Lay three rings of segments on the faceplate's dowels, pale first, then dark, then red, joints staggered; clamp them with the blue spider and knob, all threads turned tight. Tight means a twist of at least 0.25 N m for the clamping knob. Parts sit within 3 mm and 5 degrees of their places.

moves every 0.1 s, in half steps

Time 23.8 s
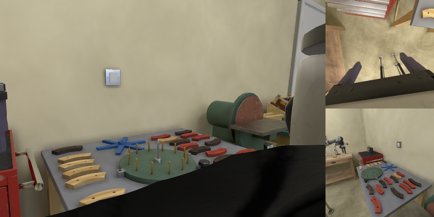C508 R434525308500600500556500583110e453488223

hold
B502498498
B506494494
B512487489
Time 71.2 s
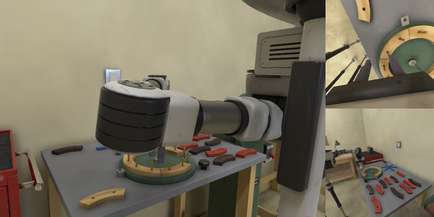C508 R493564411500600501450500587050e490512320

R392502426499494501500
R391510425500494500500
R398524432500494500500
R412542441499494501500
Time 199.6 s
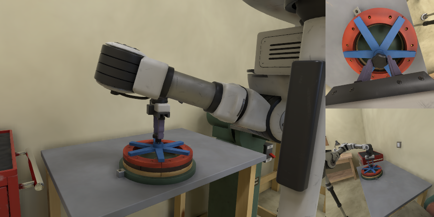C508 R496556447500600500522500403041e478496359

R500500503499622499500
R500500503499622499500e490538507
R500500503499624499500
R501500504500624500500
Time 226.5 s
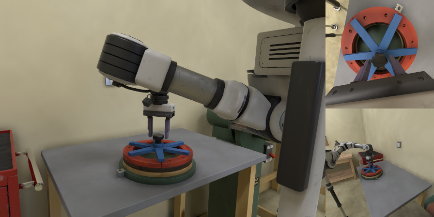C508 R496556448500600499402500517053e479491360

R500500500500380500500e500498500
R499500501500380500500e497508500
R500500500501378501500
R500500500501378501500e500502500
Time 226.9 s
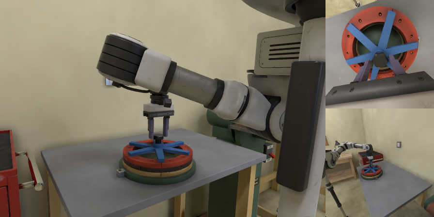C508 R496556448500600500424499435053e479491360

R499500499500380500500e499504499
R499500499500380500500
R499500499500380500500e500502500
R500500500500384500500e499504499
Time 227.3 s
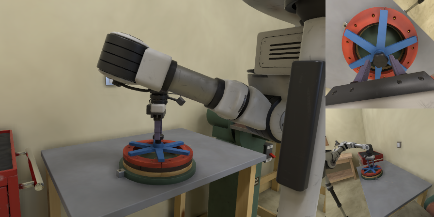C508 R496556448500600500501500400053e479490360

R500502500500406500500
R500500500499436501500e500498500
R500498500500466500500
R500500500
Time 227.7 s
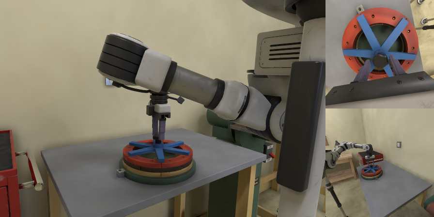C508 R496556448500600500541500409053e479491360

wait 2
R500500500500500500460
R500500500500500500460
R500500500500500500460
hold
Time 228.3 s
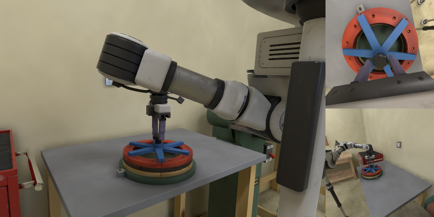C508 R496556448500600500541500409046e479491360

R500500500500500500460
R497500503501500501490
R497500503501504501490
R497500503501520501490
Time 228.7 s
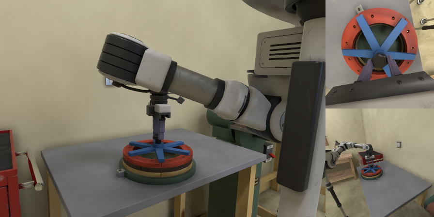C508 R496556447500600499539499408041e479491360

R499500504501542501500
R499500504500574500500
R499500504500602500500e489534503
R499500504500614500500
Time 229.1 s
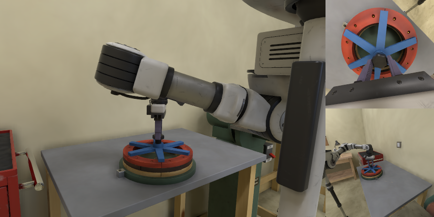C508 R496557447500600499482499402041e478495360

R499500504500618500500
R500500506501618499500
R500500506500618500500
R500500506500618500500
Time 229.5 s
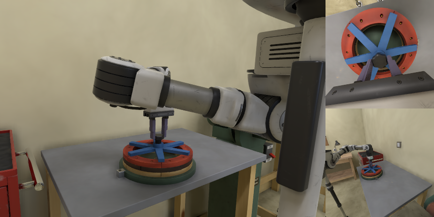C508 R496557447499600499414499449041e476501360

R500500506500620500500e493534507
R501500504499620499500
R501500504499618499500
R501500504501618499500
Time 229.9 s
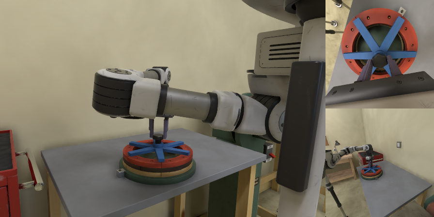C508 R496557447499600499405499531041e475507361

R501500504500618497500
R501500504500620497500
R501500504500620497500e499508501
R503500503500618497500e501492501
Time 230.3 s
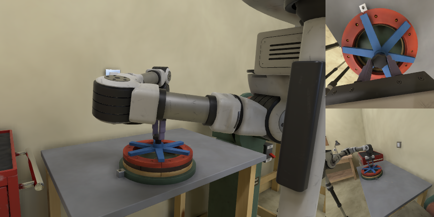C508 R496557447499600500452500588041e475511361

R503500503499618499500
R503500503497618497500
R501500501497620497500e498510507
R501500501497620500500e501484501
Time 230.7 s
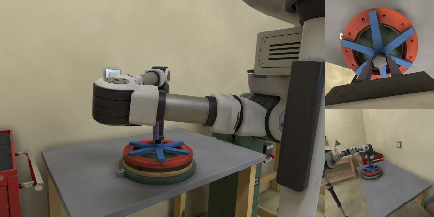C508 R496557447500600501544500590041e475512361

R501500501497618500500
R501500501497618500500
R501500501497612500500
R501500501499592501500
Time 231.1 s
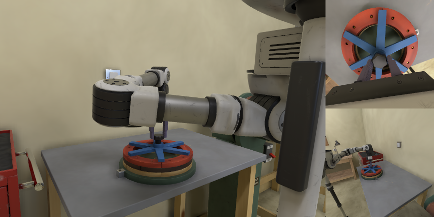C508 R496557447500600500592500539041e475512361

R500500503499564501500
R500500503499536501500
hold
R500500503501508501500
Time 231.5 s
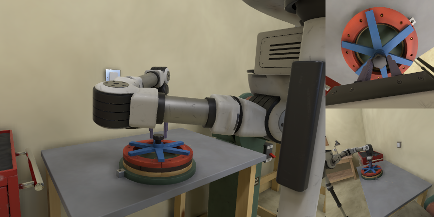C508 R496557447500600499599500512041e474514362

hold
hold
R500500503501506501529
hold
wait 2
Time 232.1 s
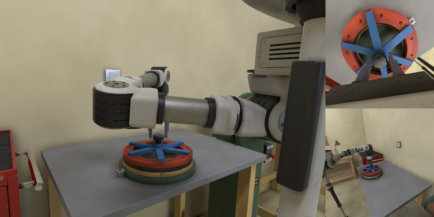C508 R496557447500600500599500510056e474514362

R500500500
hold
R500498500500500500500
R500492500
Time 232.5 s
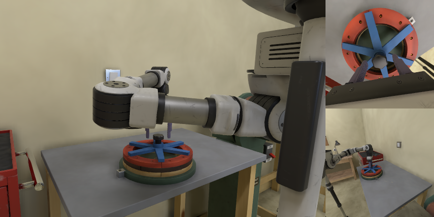C508 R496557447500600500600500509070e474514362

R500482500
R500464500
R501446499e506452500
R504436493e511428492
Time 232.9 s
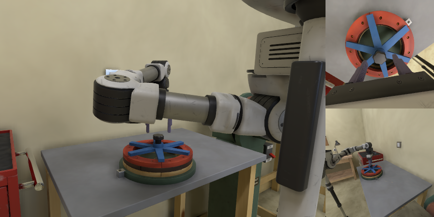C508 R496549447500600500600500509070e475508362

R511430486e513436487
R523428475
R534428464
R543434452
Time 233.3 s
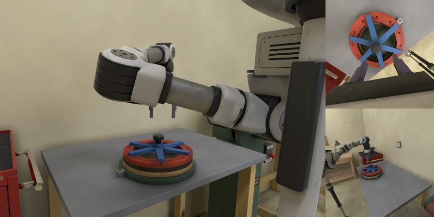C508 R500536444500600500600500509070e477497358

R546440447
R545456448
R539474457
R529488469
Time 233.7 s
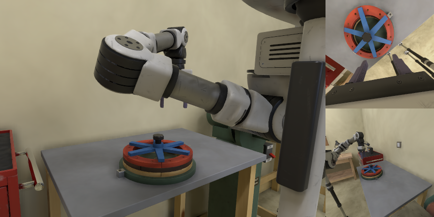C508 R510525432499600500600501509070e480493351

R517496480e506492486
R507500490
hold
hold
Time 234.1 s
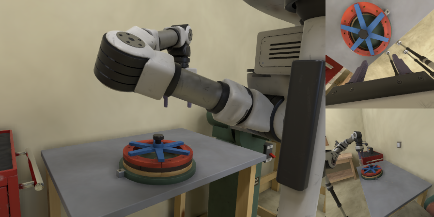C508 R512524429500600500600500509070e481492349

hold
hold
hold
hold
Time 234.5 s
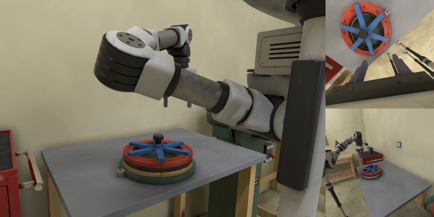C508 R512524429500600500600500509070e481492349

hold
hold
hold
hold
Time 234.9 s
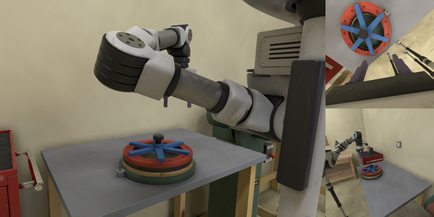C508 R512524429500600500600500509070e481492349

done
